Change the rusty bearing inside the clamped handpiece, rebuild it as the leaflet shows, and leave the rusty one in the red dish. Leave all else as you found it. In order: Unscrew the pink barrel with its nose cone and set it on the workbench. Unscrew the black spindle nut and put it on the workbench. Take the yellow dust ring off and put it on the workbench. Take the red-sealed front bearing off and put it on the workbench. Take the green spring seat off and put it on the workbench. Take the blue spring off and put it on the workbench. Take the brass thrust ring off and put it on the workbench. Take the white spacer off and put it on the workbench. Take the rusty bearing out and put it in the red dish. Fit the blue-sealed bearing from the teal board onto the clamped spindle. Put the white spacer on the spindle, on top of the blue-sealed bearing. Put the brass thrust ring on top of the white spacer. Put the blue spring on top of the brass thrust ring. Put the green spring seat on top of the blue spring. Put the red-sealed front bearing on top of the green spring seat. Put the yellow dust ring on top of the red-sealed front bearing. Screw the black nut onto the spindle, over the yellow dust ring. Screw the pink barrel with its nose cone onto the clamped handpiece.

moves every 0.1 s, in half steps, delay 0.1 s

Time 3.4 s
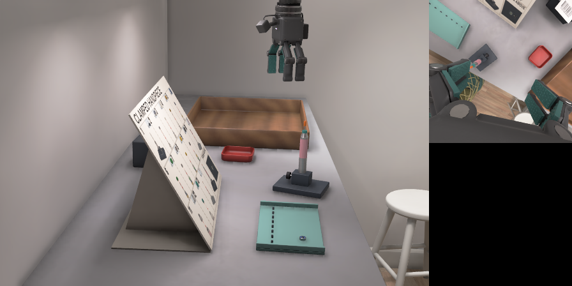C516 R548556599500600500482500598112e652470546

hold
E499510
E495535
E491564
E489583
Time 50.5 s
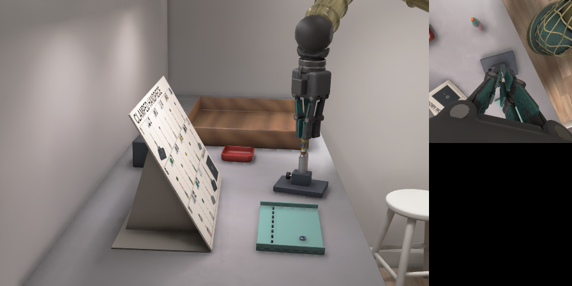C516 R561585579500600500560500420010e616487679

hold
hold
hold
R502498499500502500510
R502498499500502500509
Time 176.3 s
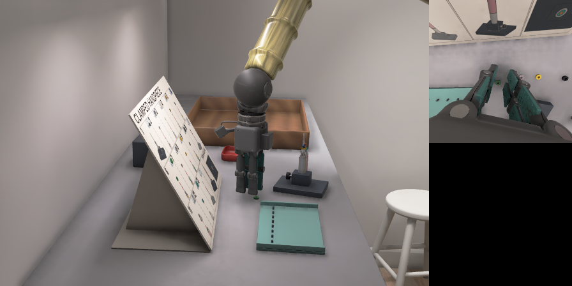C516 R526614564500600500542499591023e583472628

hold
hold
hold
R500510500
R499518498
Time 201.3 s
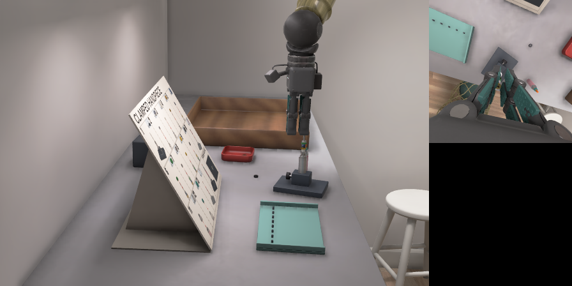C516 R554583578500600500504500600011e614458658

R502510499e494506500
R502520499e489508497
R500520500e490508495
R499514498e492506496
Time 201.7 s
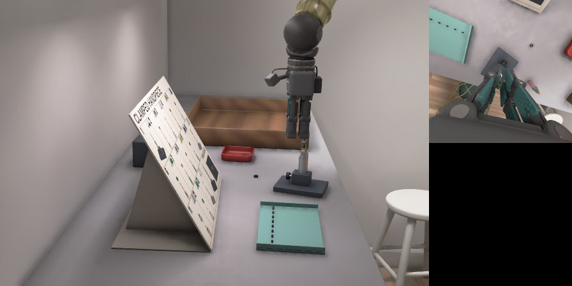C516 R555585578500600500504500600011e613459658

R502508499e495504497
Re497500499
hold
hold
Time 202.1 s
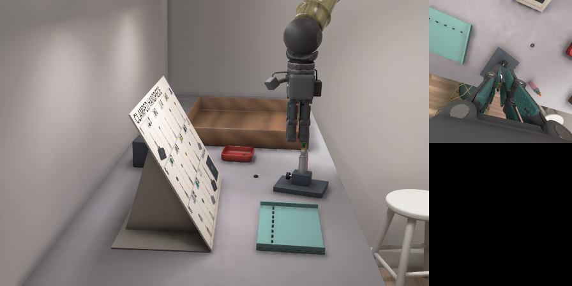C516 R555587578500600500504500600011e612459657

R500500500500500500511
hold
hold
hold
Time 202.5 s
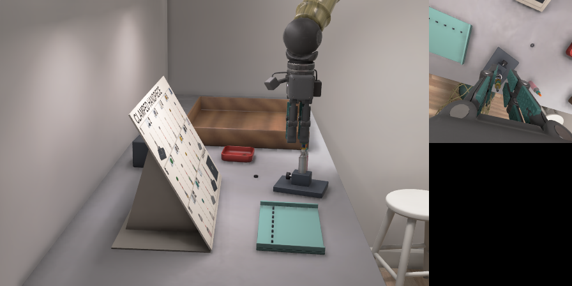C516 R555587578500600500504500600023e612460657

R501496497
R501488497
R499480498
R500472500e514494506
R499466503e518494509
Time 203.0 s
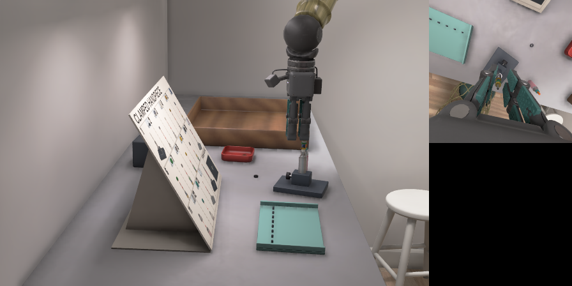C516 R554585578500600500504500600023e613459658

R481468519e516500516
R457476537e510510520
R439490553e504520520
R431504562e498528520
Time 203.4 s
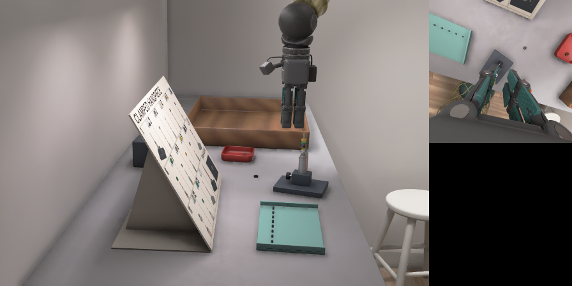C516 R551579581500600500504500600023e616459661

R435526560e485532513
R442548554e475536506
R454568540e468538500
R467584529e465538494
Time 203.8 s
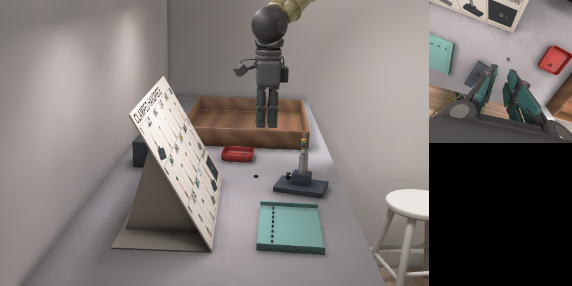C516 R536583595501600499504501600023e613466664

R481590519e461538489
R488588510e462536487
R495578504e466532486
R498564501e473526488
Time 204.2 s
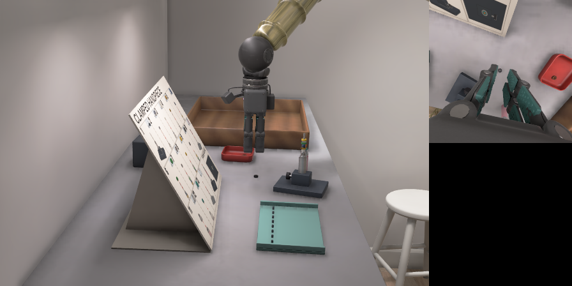C516 R530602600501600500504500600023e605475662

R499546498501500502500e481518491
R502530499e487512493
R502516499e495506497
R501506497e497504499
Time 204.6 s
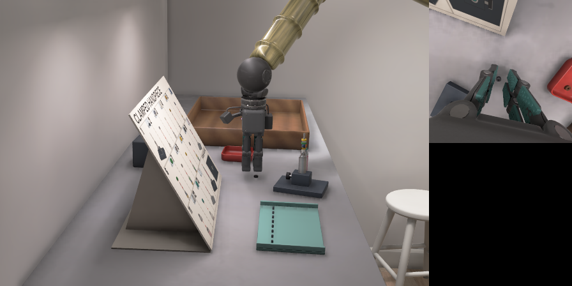C516 R530613600500600500504500600023e600479660

Re497502499
hold
hold
hold
R502510499
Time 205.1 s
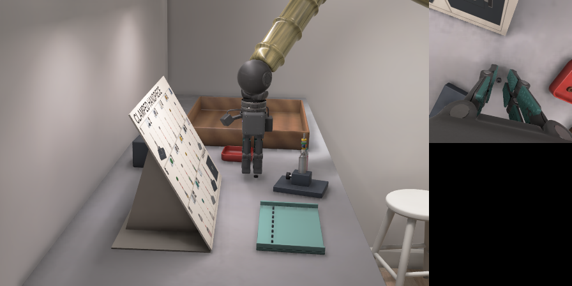C516 R530614600500600500504500600023e600480660

R502518499
R499518498
R499512498
R501506497
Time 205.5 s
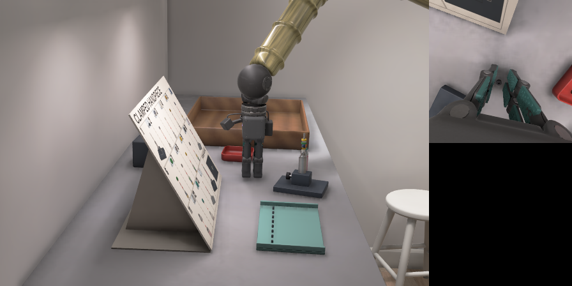C516 R530617600500600500504500600023e599481659

R501504497
hold
R500502500
R500502500500500500489
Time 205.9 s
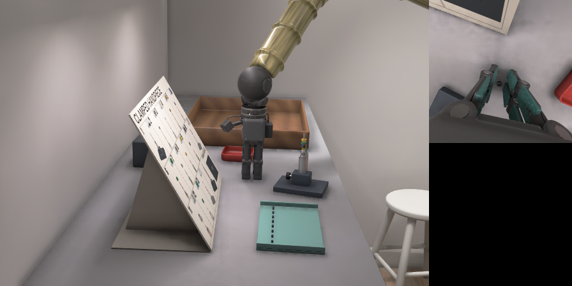C516 R530618600500600500504500600022e598481659

hold
hold
hold
R502500499500500500497
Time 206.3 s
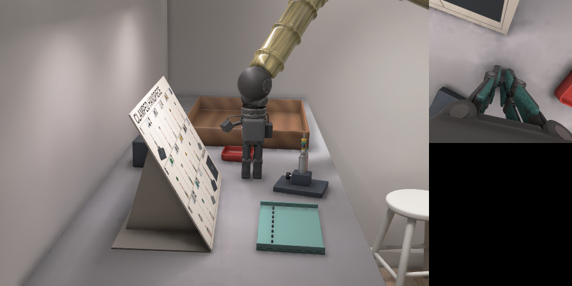C516 R530618600500600500504500600011e598481659

hold
R500500500502500499497
hold
hold
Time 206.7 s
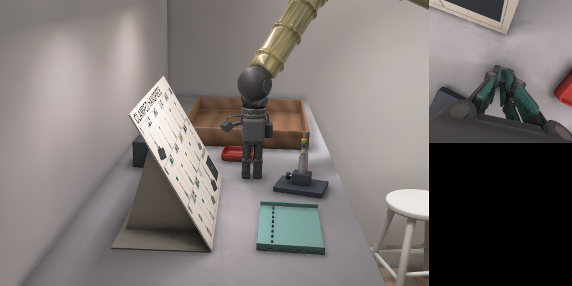C516 R530618600500600500504500600010e598481658

hold
R501482497e509496510
R501458497
R503430497
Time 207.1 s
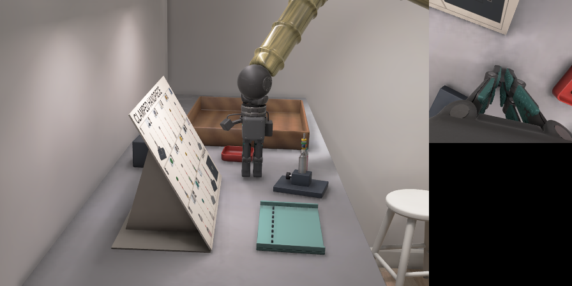C516 R530616600500600500504500600010e599481659

R505410494e539464517
R507398489e544462520
R514398485500496500500e543462516
R517414476499472498500
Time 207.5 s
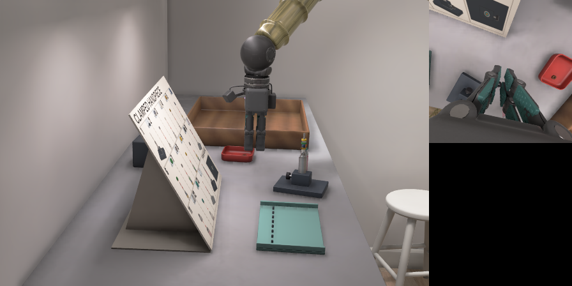C516 R531599599500600500504500600010e607473663

R519432467499442498500
R521452462499416498500e512500513
R524468463501400497500e505514515
R529478466501392497500e503518516
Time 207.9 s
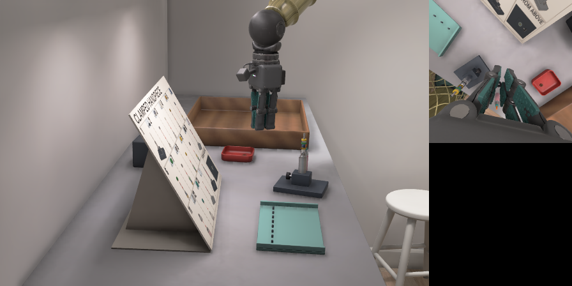C516 R536583592500600500456500590010e612469665

R534482468499390498500e508516518
R536484470500392500500e508516518
R540488473500392500500e508518518
R541492478499390498500e510520520
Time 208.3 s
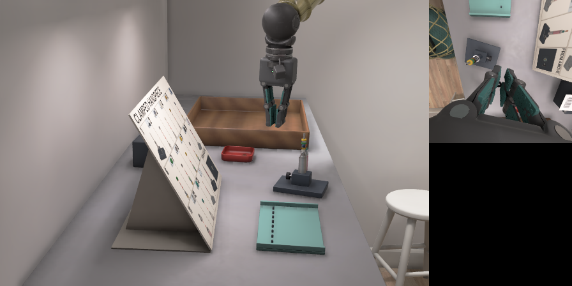C516 R543579585499600501404499528010e614473669

R543494484499392498500e514522525
R543494489499392498500e514524525
R542496493499392498500e514524523
R537500497499392498500e514526525
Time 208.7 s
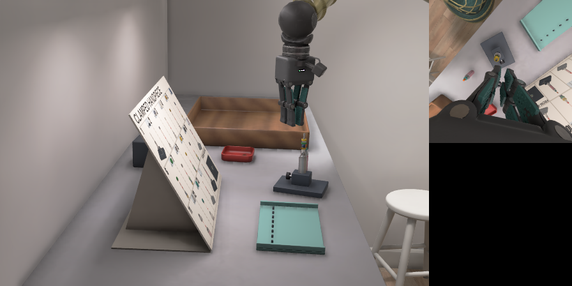C516 R553578582500600500415500448010e616478674

R534500500499392498500e514526523
R530500501499392498500e513524521
R528500502499394498500e512524519
R523502501499396498500e509522516
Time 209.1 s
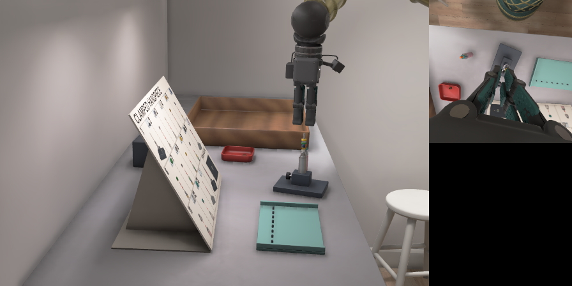C516 R560578582500600500481500402010e619483679

R520504498500400500500e506520513
R519508494500424500500e499516504
R514514491500454500500
R508512493499478498500
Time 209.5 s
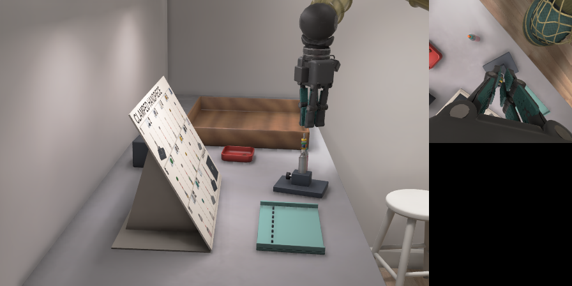C516 R564579582500600500540500408010e621487682

hold
hold
hold
hold
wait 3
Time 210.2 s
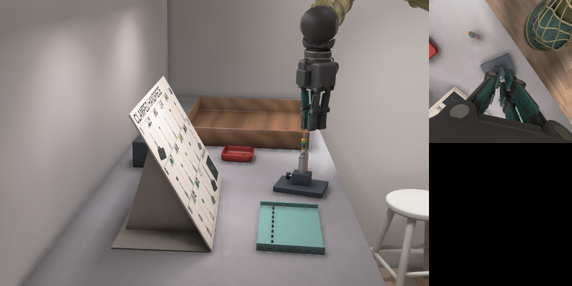C516 R565580581500600500549499413010e620488682

R496500495501498502500
R491502492
R489502491
R489502491
R491504492
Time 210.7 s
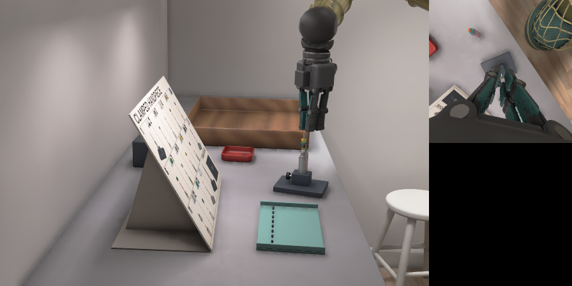C516 R563581580500600500550500413010e619487680

R494506494
R497506497
R499504498
R500504500
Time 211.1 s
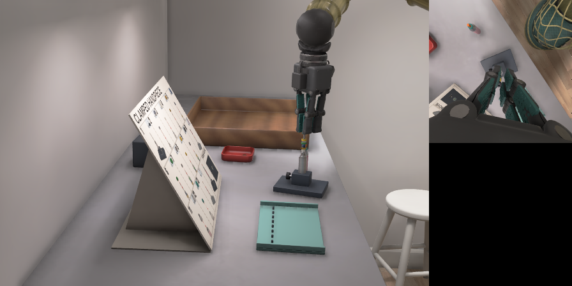C516 R561582579500600500549500413010e617486679

hold
hold
R501500497
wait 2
R499506498
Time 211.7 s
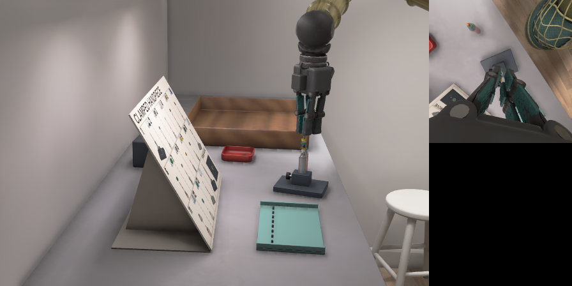C516 R561583579500600500549500413010e617486678

R499512498
R501512497
R501506497
R500504500
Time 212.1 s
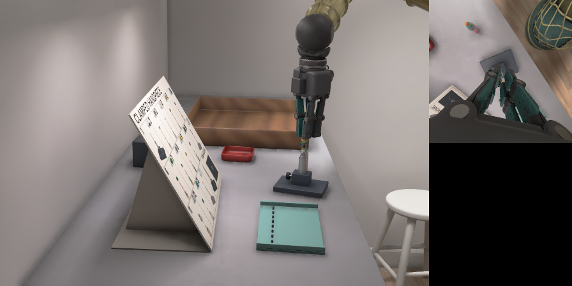C516 R561585579500600500549500413010e616487678

hold
R499502498
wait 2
R502502493500542500500e497496497
R503502491500584500500
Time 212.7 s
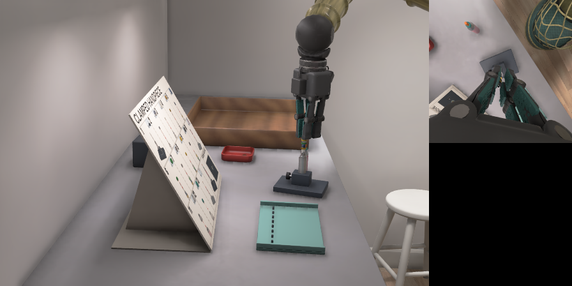C516 R561585579500600500549500413010e616487678

R502502487500598500500e491484486
R500502487500598500500e491486484
R498502488500600500500e491482484
R496502487501602502500e491478484
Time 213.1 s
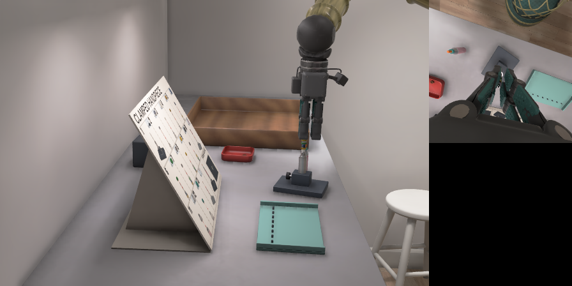C516 R562585577500600500493500400010e614483675

R494502487501602502500e490480482
R493502490500604500500e490482482
R491502490498604501500e493480483
R491502492499602503500e495478483
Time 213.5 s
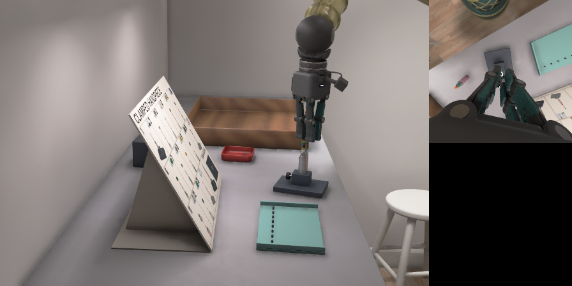C516 R561585575500600501419500442010e612479671

R490502495501602502500e495478485
R489500497500604500500e495482485
R489500497499604503500e498480486
R490500501499604503500e500478485
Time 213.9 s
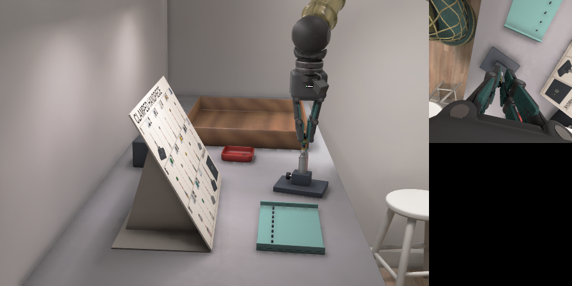C516 R558585574500600501401500516010e611474668

R490500503499606503500e501476485
R491500505501608502500e504474486
R494500506501608502500e503474484
R496500508501610502500e505472484
